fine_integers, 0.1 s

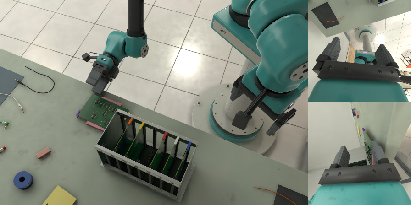R 751 -214 49, 88 43 -19, -17 -9 -98, 62. L 582 266 377, 0 0 -100, 0 -100 0, 94. Camera 938 375 922, -31 -40 -86, -79 61 0
75092,-21363,4918,-15560,9676,-8058,6200,58195,26597,37680,31400,-11,12,9400

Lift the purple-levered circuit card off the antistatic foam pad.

75414,-21118,4590,-15562,9682,-8057,6200,58201,26595,37677,31399,-12,11,9400
